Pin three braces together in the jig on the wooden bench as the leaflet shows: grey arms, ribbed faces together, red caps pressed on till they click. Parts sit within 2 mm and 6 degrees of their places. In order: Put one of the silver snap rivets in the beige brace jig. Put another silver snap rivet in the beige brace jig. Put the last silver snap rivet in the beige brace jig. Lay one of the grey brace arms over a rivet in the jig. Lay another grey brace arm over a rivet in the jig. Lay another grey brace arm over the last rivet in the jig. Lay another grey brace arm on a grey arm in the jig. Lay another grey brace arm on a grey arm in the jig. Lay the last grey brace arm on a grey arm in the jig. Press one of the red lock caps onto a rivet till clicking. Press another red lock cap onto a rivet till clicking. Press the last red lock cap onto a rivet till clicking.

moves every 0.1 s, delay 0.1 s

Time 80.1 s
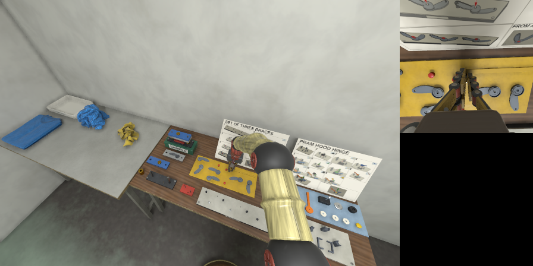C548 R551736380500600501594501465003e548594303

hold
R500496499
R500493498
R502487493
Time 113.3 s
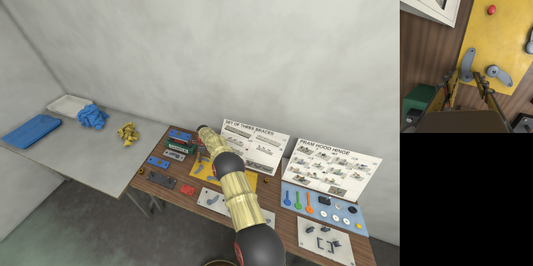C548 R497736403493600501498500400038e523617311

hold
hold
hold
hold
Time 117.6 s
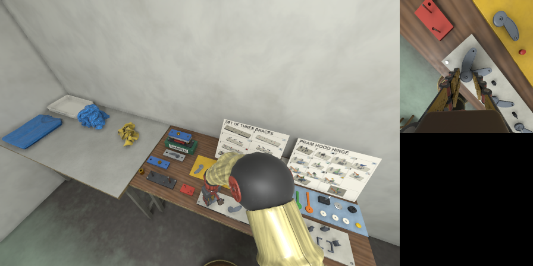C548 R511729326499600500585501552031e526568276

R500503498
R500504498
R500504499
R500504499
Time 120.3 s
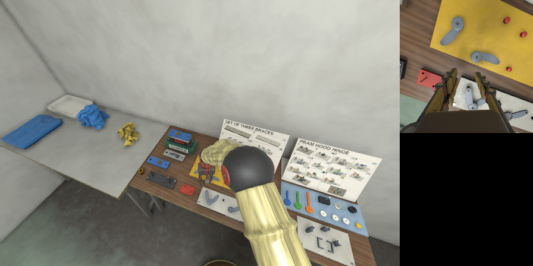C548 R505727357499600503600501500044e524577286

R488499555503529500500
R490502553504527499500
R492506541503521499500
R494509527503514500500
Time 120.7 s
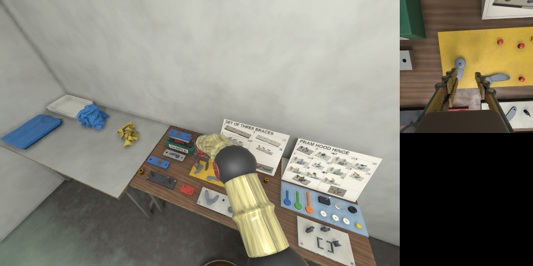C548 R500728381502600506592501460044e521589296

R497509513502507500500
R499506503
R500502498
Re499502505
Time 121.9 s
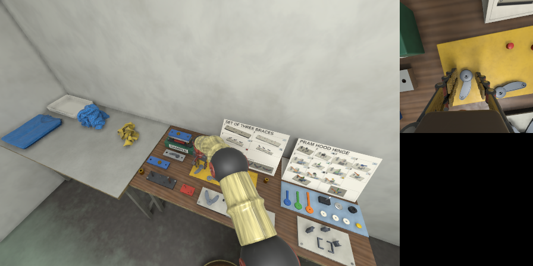C548 R499736386503600508588501452044e519599302

hold
R500498499500500500500
R500498499501500500461
hold
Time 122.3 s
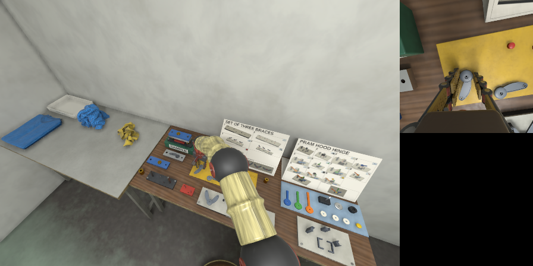C548 R499736386502600507588502452032e519600302

R500498498500500500500
hold
hold
R500496499
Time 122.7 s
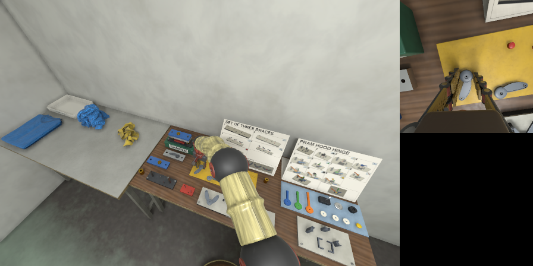C548 R499736386502600508588502452032e519599302

R501493498500501500500
R503487494500504500500
R507482488500508500500
R513480477500515500500
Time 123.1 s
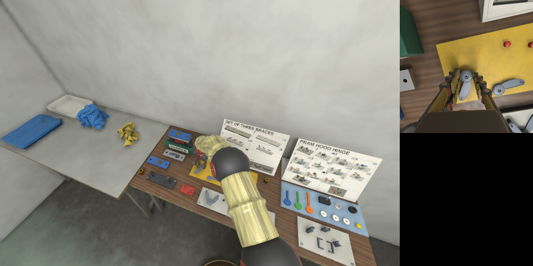C548 R500733384502600508586502449031e520597301

R519481466499522501500
R525484457499529501500
R529488451498535501500
R531494447498537501500
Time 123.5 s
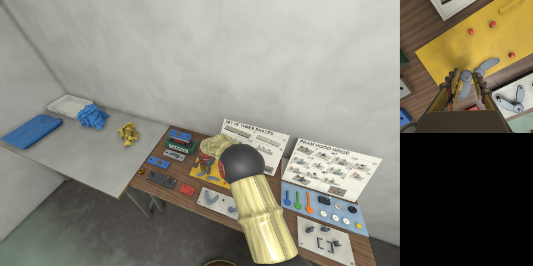C548 R509727370503600506562503422031e524584294

R531497447498537501500
R531498446498538501500
R532498446499538501500
R532499446499538501500
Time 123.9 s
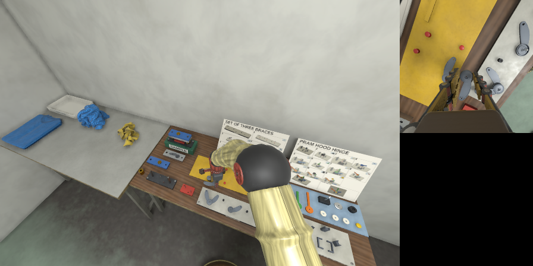C548 R522726348503600503510503401031e531573285

R531499447499537502500
R529499449499536501500
R527500452500534501500
R522501461500528501500
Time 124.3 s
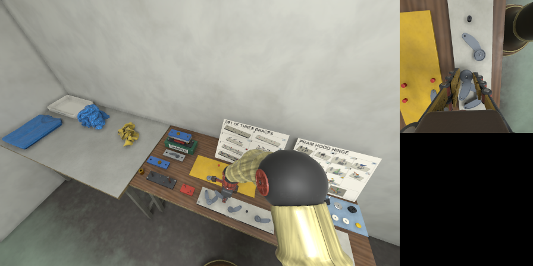C548 R535726326501600502457502410031e538566276

R517502471499520500500
R510502483499512500500
R504501491500506500500
R501499497
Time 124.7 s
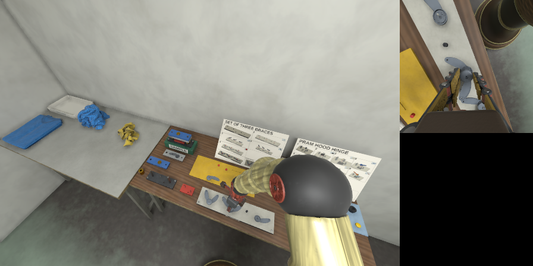C548 R541728316500600501434501425031e542563271

R501498498
hold
hold
hold
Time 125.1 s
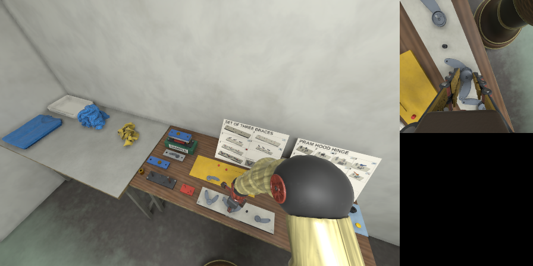C548 R541728316500600502434501425031e543563271

hold
hold
R500499500
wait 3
R500499498
hold
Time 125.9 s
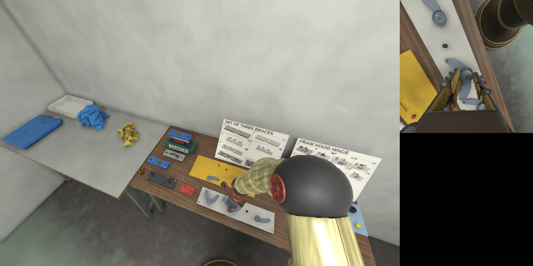C548 R541728316500600501434501425031e543563271

R500501498
R500502498500500499500
R500503499
R499503499
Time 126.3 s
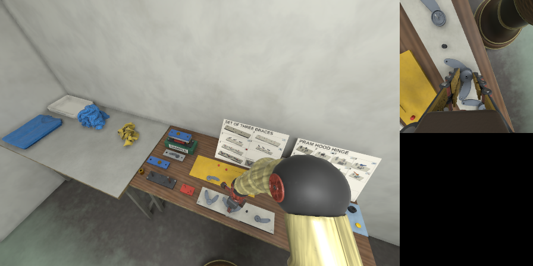C548 R541729316501600501434502425031e542564272

R500504499
R500504499
R500504499
R500503498
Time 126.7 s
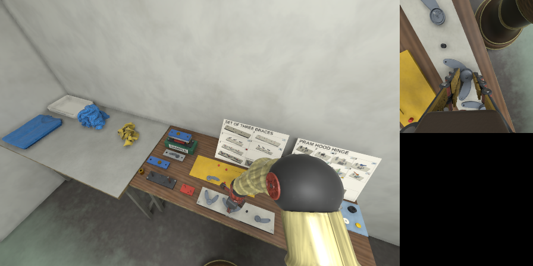C548 R541731316501600501434502425031e542566273

R500502498
R500501498
hold
hold
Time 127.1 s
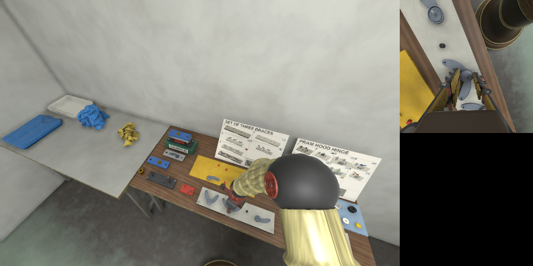C548 R541733316501600502434502425031e542567274

hold
hold
R500499499500500500512
hold
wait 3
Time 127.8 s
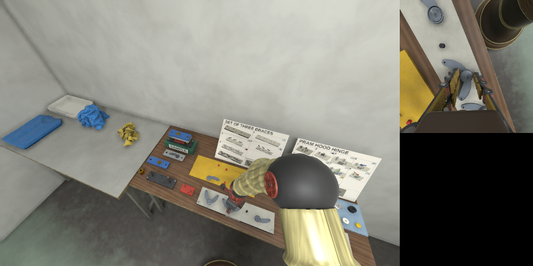C548 R541733316501600501434502425037e542567274

hold
R501496499
R500493499
R498489503500498500500
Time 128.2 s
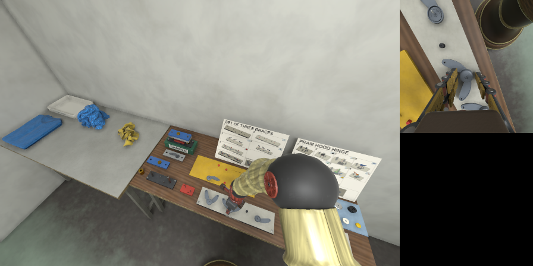C548 R541733316501600501434502425044e542567274

R493485510501495501500
R487485523501490501500
R480488536501485501500
R475493545500482502500
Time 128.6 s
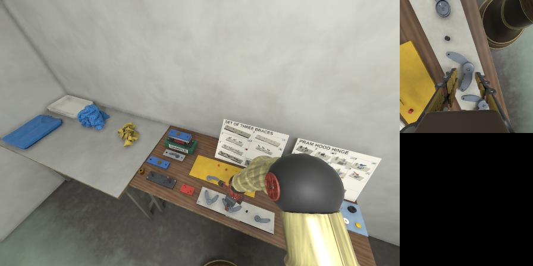C548 R538728321500600502440502420044e541565273

R472497548500480502500
R472499549501479502500
R472498549501479503500
R473499547501480503500
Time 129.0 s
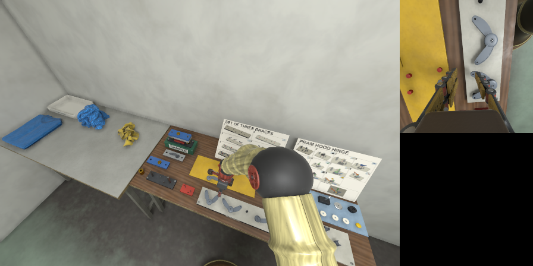C548 R527727341498600502465501406044e536570281

R474501546501480503500
R477506539501483502500
R483509529501488502500
R490510516501493502500
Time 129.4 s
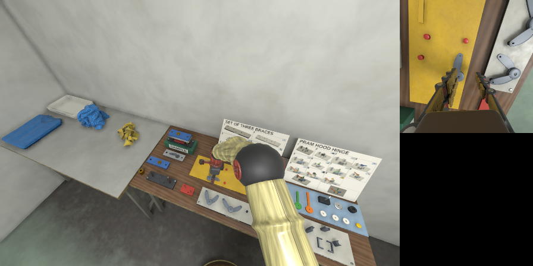C548 R515728361495600500494500400044e531580291

R497507506
R501504499
R501501498501500500500
hold
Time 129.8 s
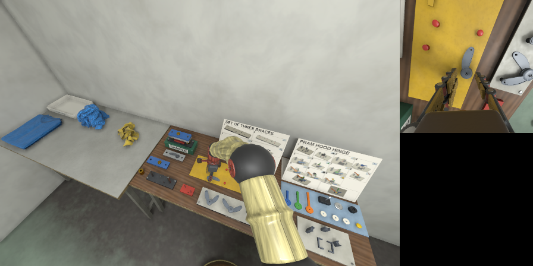C548 R513732365493600500500500400044e530585294

hold
R500502499
R500505498
R500507498
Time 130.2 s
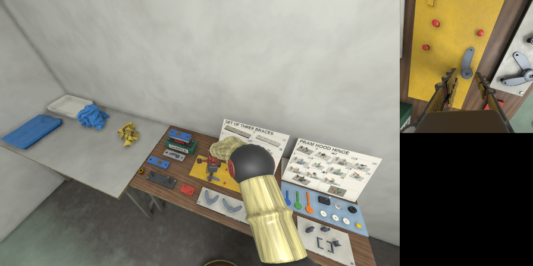C548 R513733366493600501500501400044e530586295

R500507499500500500460
R500505499500500500460
R500503498501500500460
hold
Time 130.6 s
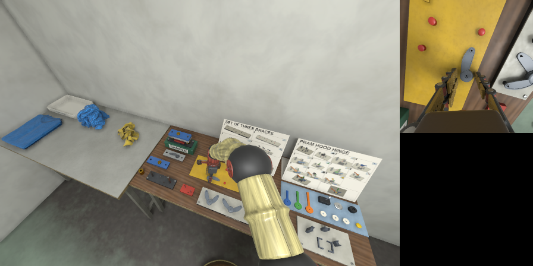C548 R513736365493600500500500400043e530588296

R500499497500500500461
hold
hold
hold
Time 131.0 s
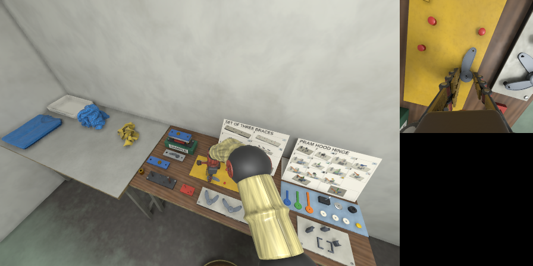C548 R513737365493600501500501400032e530588296

hold
hold
hold
R501496498
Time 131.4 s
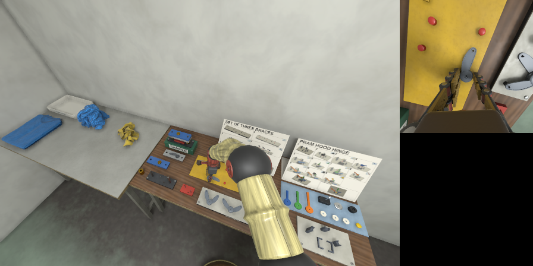C548 R513737365493600501500501400031e530588296

R501493498500499500500
R503487497500496500500
R507482493500492500500
R514479486500484500500
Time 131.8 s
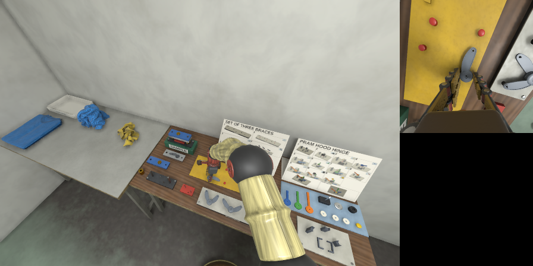C548 R513735364493600500503501400031e530587295

R520479479500476499500
R526484474500468499500
R530489471500463499500
R532494469500461499500
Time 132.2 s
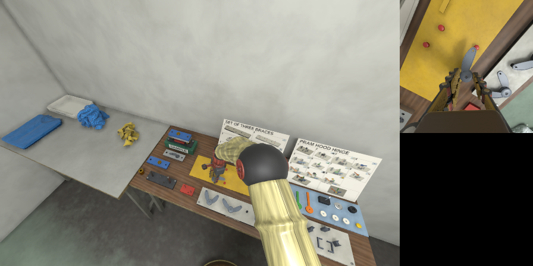C548 R521727357494600499536502407031e535578289

R532497468500461498500
R532499467500460498500
R532498468500459498500
R532498468501460499500
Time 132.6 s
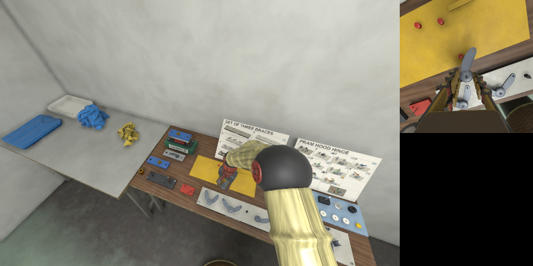C548 R535726344497600498582501442031e541572283

R532498468501460499500
R533498468501460499500
R532498469500460499500
R532498468500460500500
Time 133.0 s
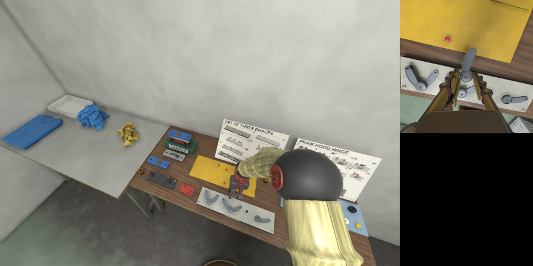C548 R549726331499600499600501498031e547567277

R532498468501460500500
R532499468501460500500
R532499469501460500500
R531499470500461500500
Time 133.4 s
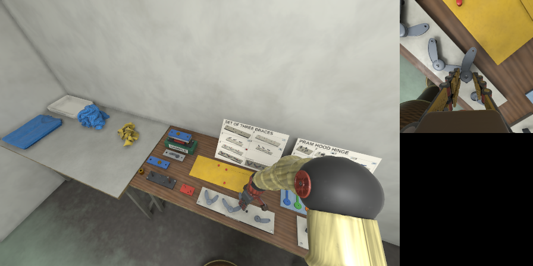C548 R562726318499600500584500555031e555564270

R528500472500464499500
R523502476500471499500
R517502482500478500500
R510502489500486500500
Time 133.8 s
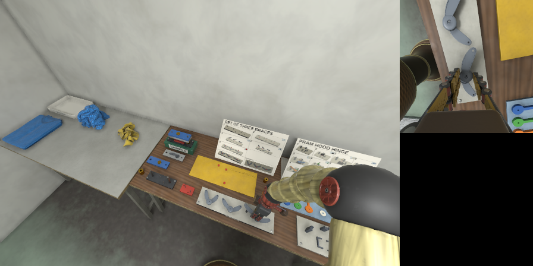C548 R574727307499600501545500589031e562562265

R505501495500493500500
hold
hold
hold
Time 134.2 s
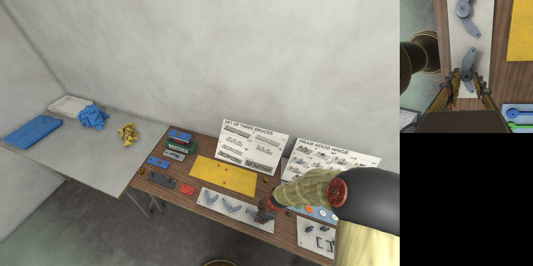C548 R577728304499600500533500595031e564563265

R501499498501500499500
R501500498
R500501498
R500502499
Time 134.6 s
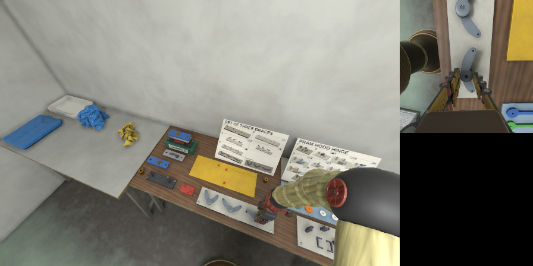C548 R577729304500600501533499595031e564563265

R500502499
R500503499
R500504499501500500500
R500504499
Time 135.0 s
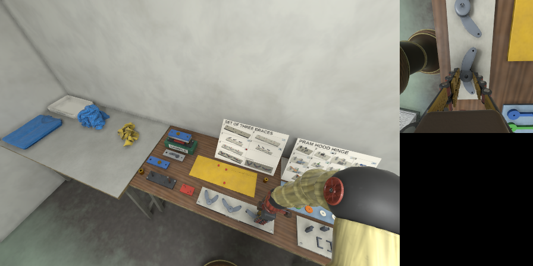C548 R577730304500600501533499595031e565564266

R500504499
R500503499
R500502498
R500501498
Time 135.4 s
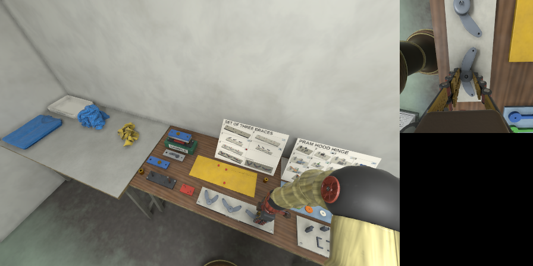C548 R577733304500600502533498595031e565566267

hold
hold
R500499499
R500499499500500500512
hold
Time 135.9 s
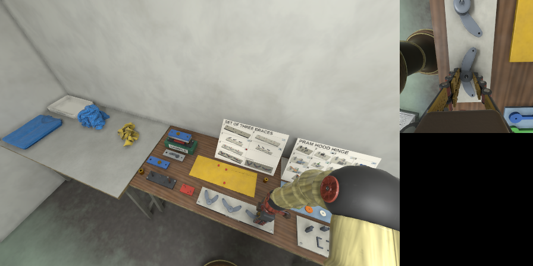C548 R577733304500600502533499595031e565566267

hold
hold
hold
hold
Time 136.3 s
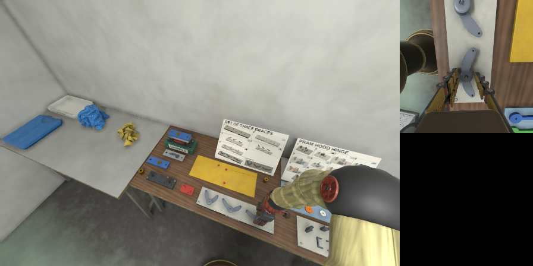C548 R577733304500600501533499595044e565566268

R500497498
R500494499
R499490502500502500500
R495485509500507500500
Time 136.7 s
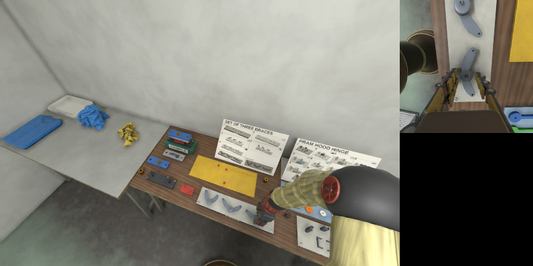C548 R577732304500600501533499594044e565566267

R490484519500514500481
R482487533500524500500
R476492543500531500500
R473496550500535500500
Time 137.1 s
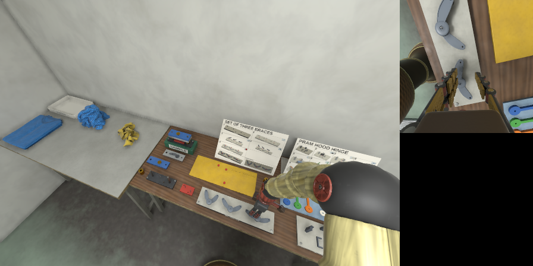C548 R571727315501600501557499582044e561564268

R473498551501536501500
R473498551501537501500
R472498550501537501500
R472498551501537501500
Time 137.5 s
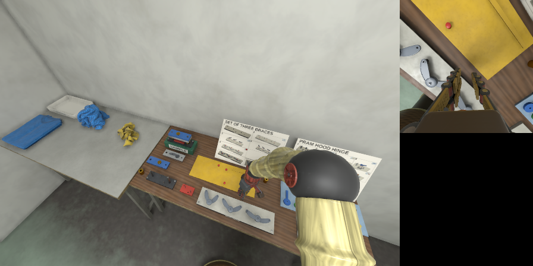C548 R559726337501600500591499541024e553569277

R472498551502537501500
R472498551502538501500
R472499551501538501500
R472499551501537501500
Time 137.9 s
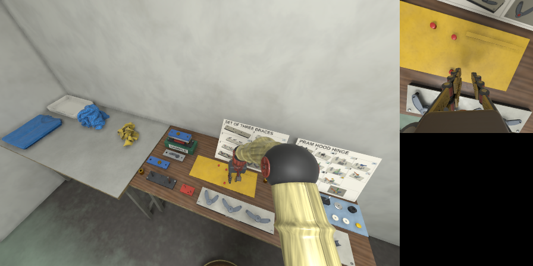C548 R547726359500600500599500487024e547576288

R473499550501536500500
R473500549502536500500
R475504544502533501500
R481508533501525501500
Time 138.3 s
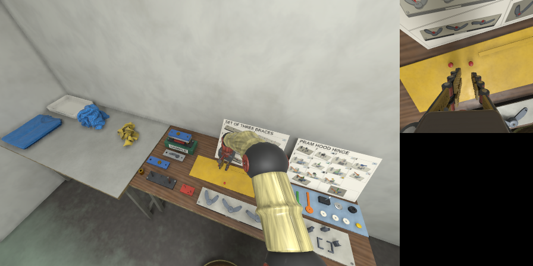C548 R535727381501600500578500438025e540588298

R489510521501517501500
R495509510502509500500
R499506502
hold
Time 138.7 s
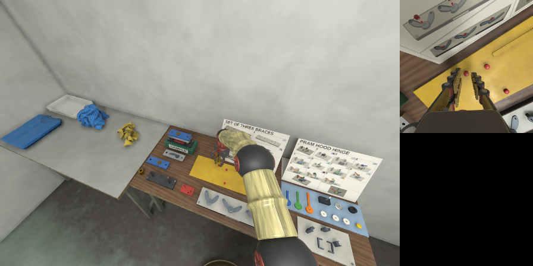C548 R531732389500600501563500422025e538598303

hold
hold
hold
R500502499
